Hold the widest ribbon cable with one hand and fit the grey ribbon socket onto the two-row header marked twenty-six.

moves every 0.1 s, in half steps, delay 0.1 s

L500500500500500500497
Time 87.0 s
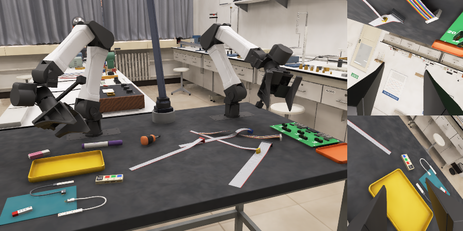C517 R430569450559555441477441422075 L588568487494539408597522503075

L510516502515480505500
L523540507538448513492
L511556496560430519500
L480556477572426520492
L452548456576428516500
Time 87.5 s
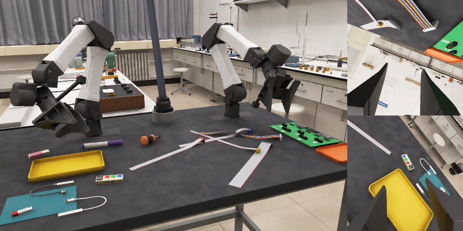C517 R430569450559555441477441422075 L586572486503552414595526519056

L433542445578430508492
L427542430572432501500
L425546419564436495495
L437554427555444490500
L452564442547452489500
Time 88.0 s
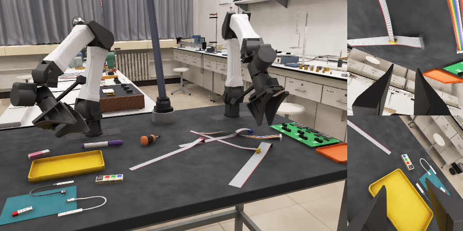C517 R430569450559555441477441422075 L569578468519581444584516551043

L471566467538460489500
L484558486529470489500
L494542499
L501524503512486493500
hold
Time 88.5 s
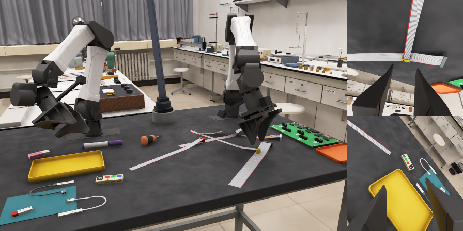C517 R430569450559555441477441422075 L563588460530588464575502566043

hold
L501502494502496496495
L500508485498492499500
L500518476496488498500
L500532485498488499500
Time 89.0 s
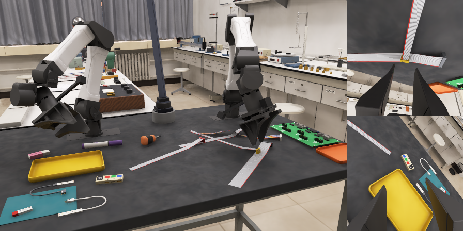C517 R430569450559555441477441422075 L563589460532588466573501569038

L502544496502488496500
L501542503504492497500
L501538507504494497471
L502534510
hold
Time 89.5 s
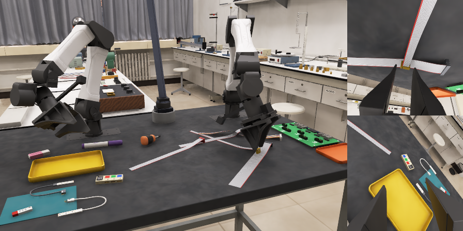C517 R430569450559555441477441422075 L563593459533588467569500572031

hold
R500502500499500502500 L500520509505500498500
R504508497496498514500 L502510514513502501500
R508516497494492528497 L504500515517506506500
R519522498486484549500 L510496507520508509500
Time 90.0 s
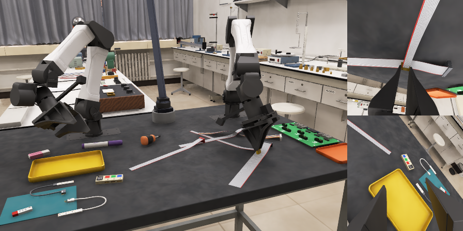C517 R430569450559555441478441422074 L564593459534588467569501572016

R532526497479472563497 L515494492520506514500
R545520494471460581500 L525498474
R557514491463448593496 L531504466512500512500
R577512496457428601500 L530514470511500510500
R594506497453410606496 L526522477509500509500
